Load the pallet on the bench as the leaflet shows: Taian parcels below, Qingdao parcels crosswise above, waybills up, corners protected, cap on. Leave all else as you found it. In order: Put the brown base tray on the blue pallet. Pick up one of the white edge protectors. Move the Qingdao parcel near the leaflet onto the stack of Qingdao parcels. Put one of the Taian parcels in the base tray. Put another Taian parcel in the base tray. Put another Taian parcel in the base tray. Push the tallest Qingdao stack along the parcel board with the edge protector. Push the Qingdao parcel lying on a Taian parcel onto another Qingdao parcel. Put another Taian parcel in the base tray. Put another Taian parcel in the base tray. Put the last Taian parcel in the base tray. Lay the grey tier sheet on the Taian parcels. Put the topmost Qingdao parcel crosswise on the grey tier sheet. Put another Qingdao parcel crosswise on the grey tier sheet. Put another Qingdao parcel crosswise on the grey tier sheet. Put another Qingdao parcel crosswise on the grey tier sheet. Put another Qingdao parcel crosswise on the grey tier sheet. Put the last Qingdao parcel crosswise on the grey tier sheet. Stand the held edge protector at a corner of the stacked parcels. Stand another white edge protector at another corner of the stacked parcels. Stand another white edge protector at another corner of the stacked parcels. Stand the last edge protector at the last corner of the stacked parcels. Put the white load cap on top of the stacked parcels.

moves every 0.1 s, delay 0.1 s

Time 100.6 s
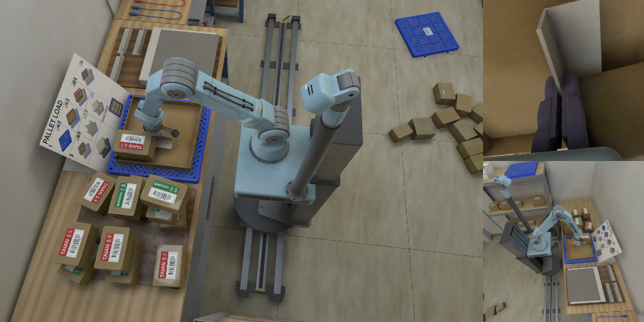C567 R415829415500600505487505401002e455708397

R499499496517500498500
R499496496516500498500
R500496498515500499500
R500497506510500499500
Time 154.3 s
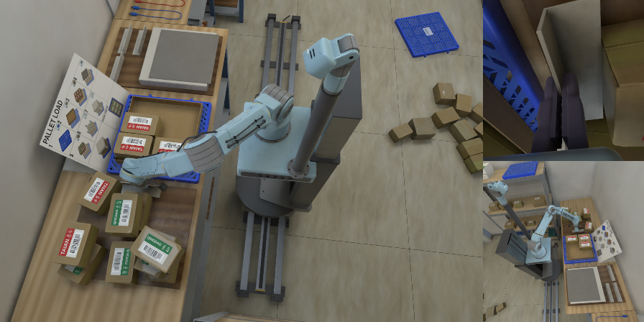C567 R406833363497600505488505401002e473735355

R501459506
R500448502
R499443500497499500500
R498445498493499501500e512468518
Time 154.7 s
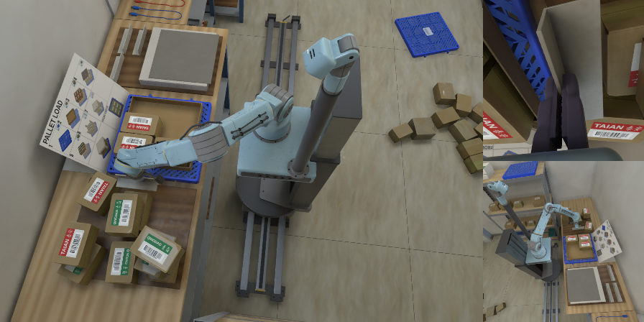C567 R406814365497600504488504401002e477724359

R496456496487498501500
R495470493480497501500
R493483493476497502500
R493493493475497502500
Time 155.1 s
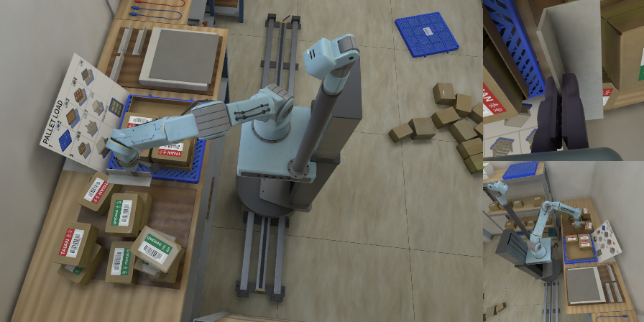C567 R404797363495598481491481402002e480711370

R493498492475497502500
R493498494477498502500
R497498497486499501500e490499514
hold
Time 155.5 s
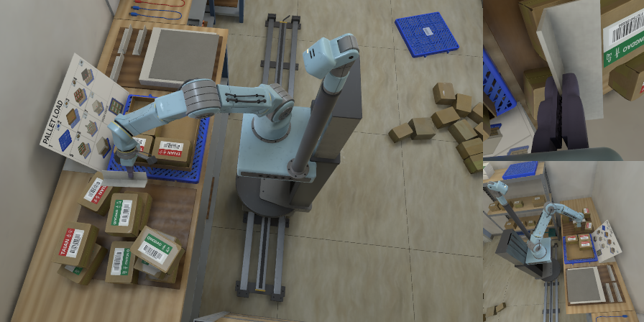C567 R401796360494586449496449414002e473706384

R500501499
hold
R500503500
R501514500
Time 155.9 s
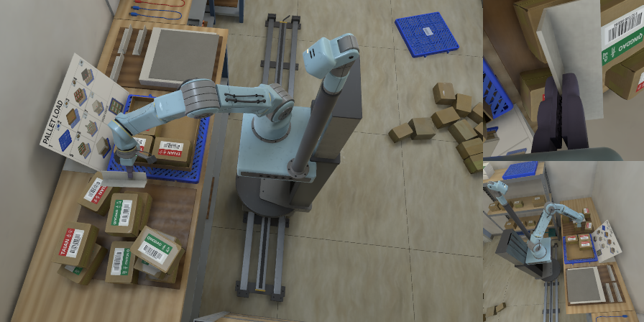C567 R401796359494585448496448415002e472707384

R500527500
R499533501
R500531499
R501523489500501500500
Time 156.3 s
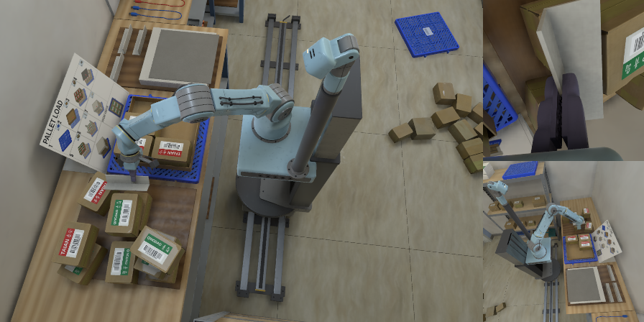C567 R401807359494585448496448415002e468711383

R501514479500503500500
R502506470500504500500
R503501466500505500500e511506478
R501500464500504500500e512507477
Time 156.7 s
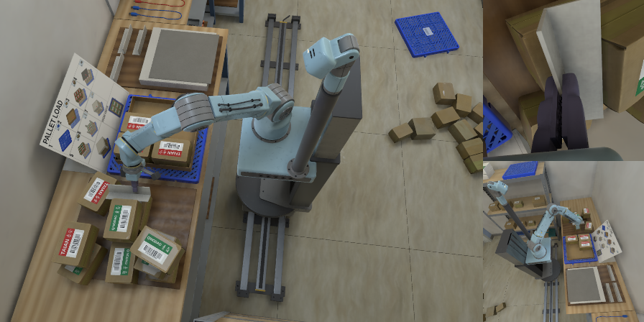C567 R402812348492585449491448415002e469716376

R500500463500503500500
R498500465500502501500
R497500465500502501500
R495499465500501500500
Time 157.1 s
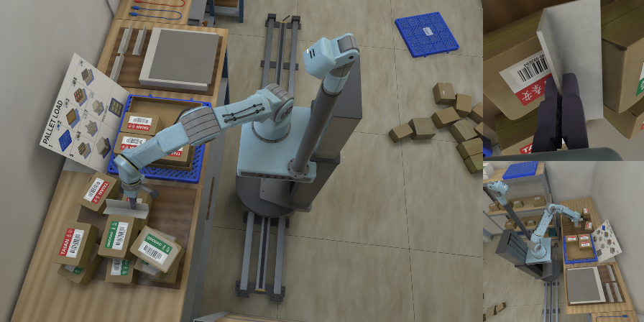C567 R402813334489585449488448415002e471719369

R494500465
R493500468500498500500
R494500472
R496500483499499500500
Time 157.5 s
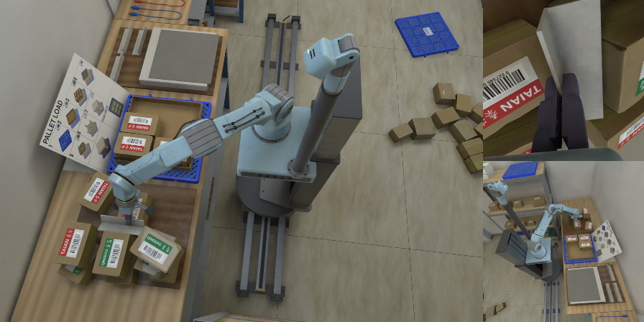C567 R399813320490586449489448415002e472725363

R499499493499499500500
hold
hold
hold
hold
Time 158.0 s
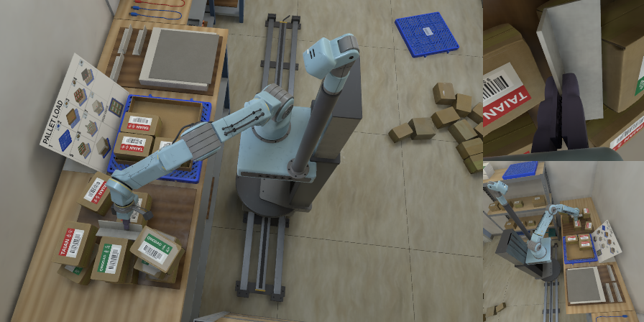C567 R398812316491585449489448415002e471728361

hold
R499501501e502502497
hold
R500500500
hold
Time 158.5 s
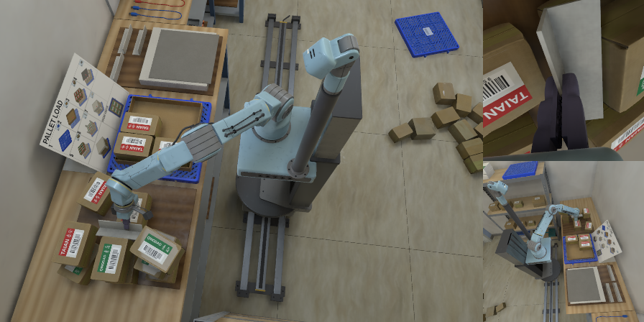C567 R398813317491585449489448415002e472729361

hold
R503502515509500499500
R506504531518500498500
R508504539524500497500
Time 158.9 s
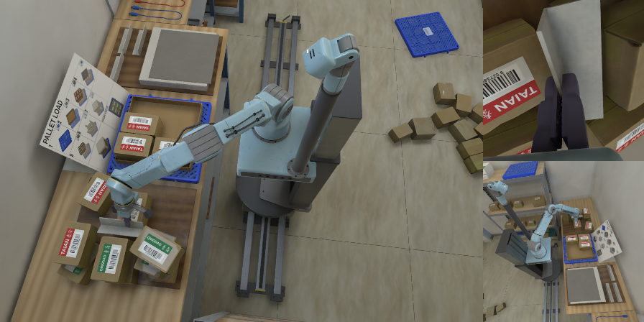C567 R400813323492591460489459409002e474728359

R508506541528500497500
R507510537528500495500
R506513530523500494500
R503514517513500496500
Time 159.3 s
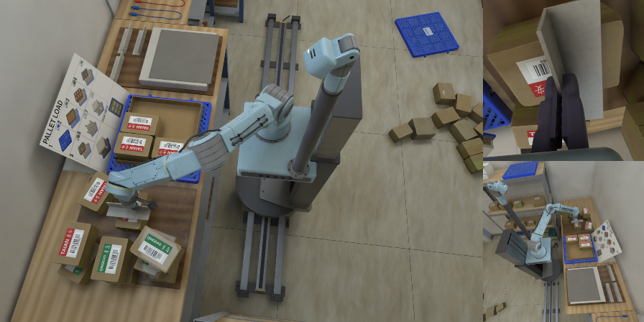C567 R402816337497600493488493401002e477731355

R502512506
R501508501501500499500
hold
R500495500e501500499
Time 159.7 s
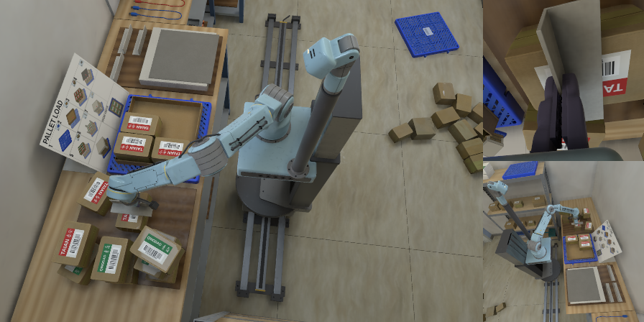C567 R403820340500600500488500401002e476735352

R500487500e503496500
R500482500
R500483500
R500490500
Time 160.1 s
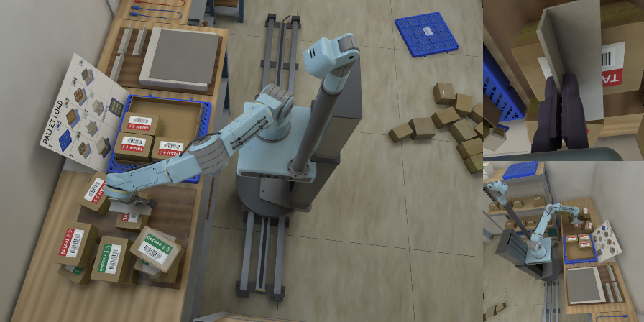C567 R403814340500600500488500401002e477732353

hold
R500500500
hold
R499500500499502500500
R495501501498513503500
R490501502496524506500
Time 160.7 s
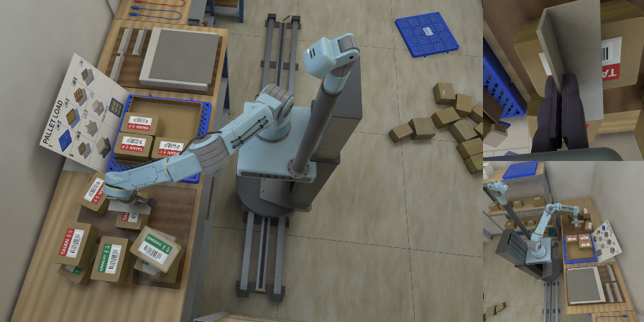C567 R403813340500600499484499401002e478732353

R488501502495528508500
R488502504495529508500
R488502503495529507500e507510490
R488501503495529507500e507513488
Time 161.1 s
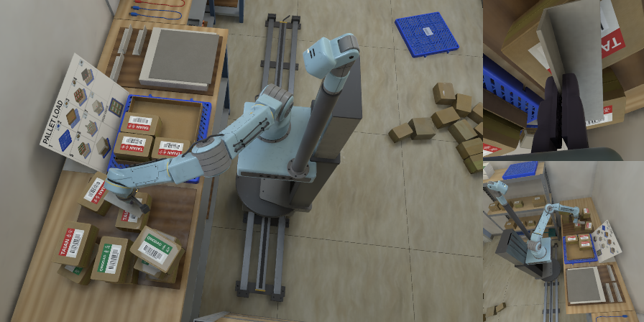C567 R398814341489599496450491414002e480734351

R487501503495529508500
R488501504495529508500
R488502505495530507500
R488502504495529507500
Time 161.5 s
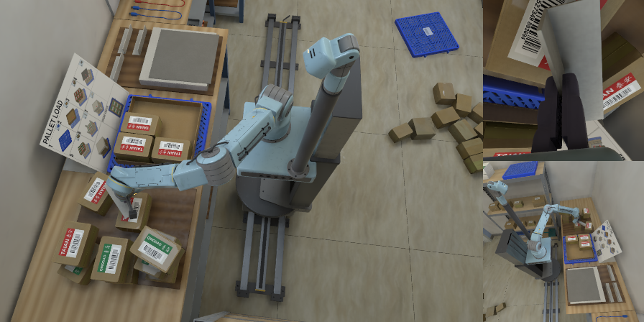C567 R393814343476597496420478445002e483739346

R488501504495529508500
R488501504495529508500e505524488
R488501504496529507500e504527489
R489502504496526507500e502526491
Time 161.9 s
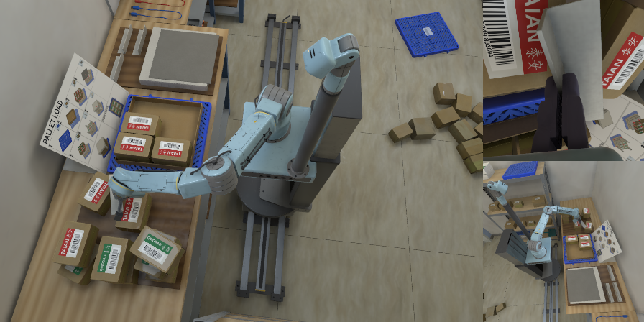C567 R387815345465594502407465487002e485748341

R494501503497516504500
hold
hold
hold
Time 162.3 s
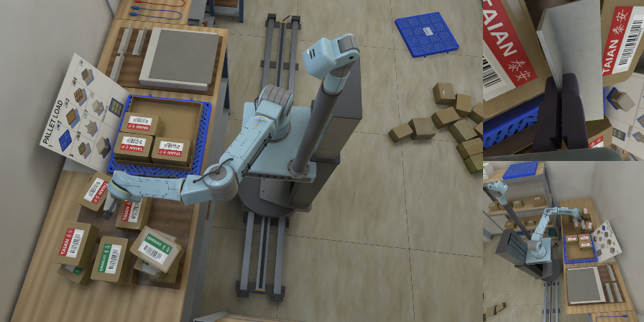C567 R384815346460591508409460512002e485755339

hold
Re500491503
Re497482507
Re495477510
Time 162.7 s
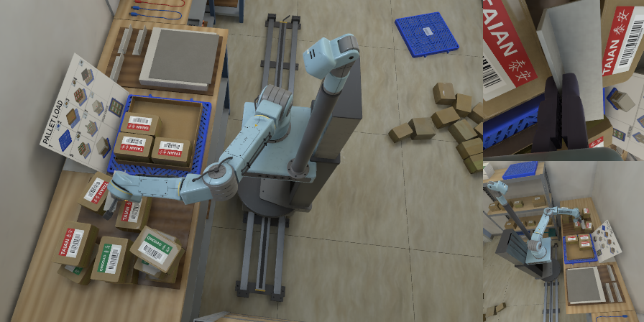C567 R384815346460591508409460511002e485753339

Re495477511
Re494480511
Re494482511
Re494482512
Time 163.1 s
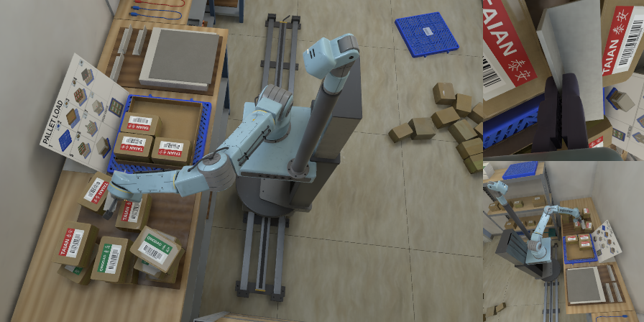C567 R384815346461592508409460511002e483744344

Re493483512
R500505500e493489510
R500512500e494499505
R500516500e496506500
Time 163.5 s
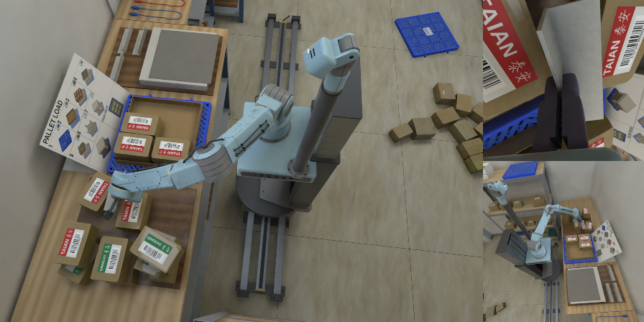C567 R384818346461592508409460511002e479738349

R500517500e497509498
R509512499500499501500e504500497
R521505496500497501500
R530499495500495500500
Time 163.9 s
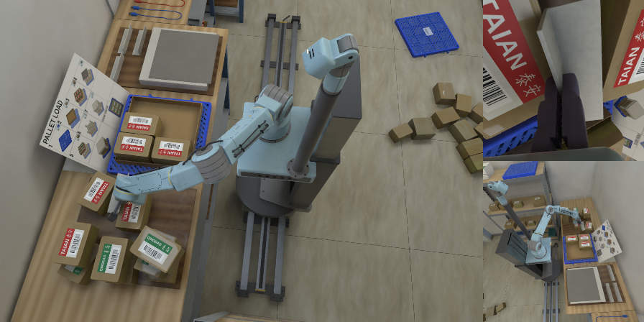C567 R387823346460591507409459510002e479739348

R532500496500495499500
R532501497500496499500
R532500497500497500500
R532500498500498500500
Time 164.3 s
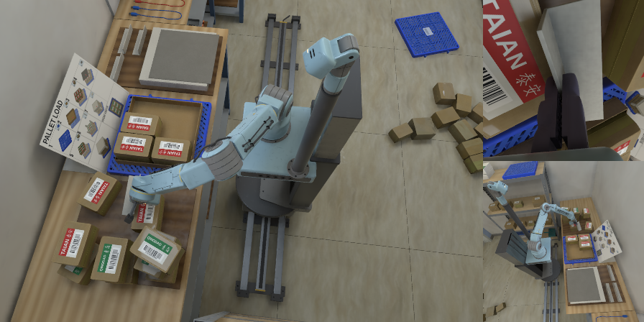C567 R401823344460591505409459504002e488731347

R531500499500498500500
R531500499
R532500500500501500500
R531500500501502499500
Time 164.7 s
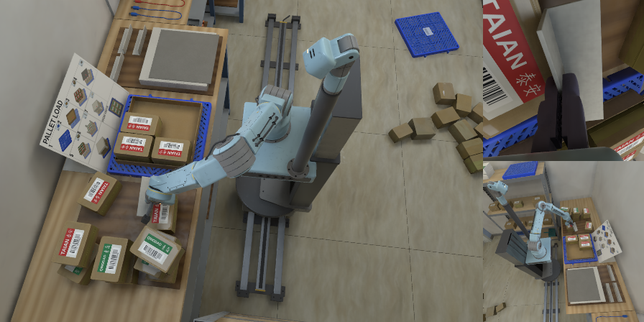C567 R417823344459591504409459503002e499722347

R531500500501502499500
R532501500500503500500
R532500500500504500500
R531500500500505500500
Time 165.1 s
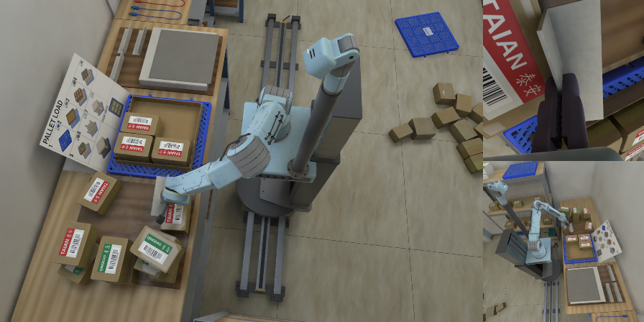C567 R429823344459591505409459506002e507720346

R528500500500505500500
R520500500
R509500500
R500487500500501500500
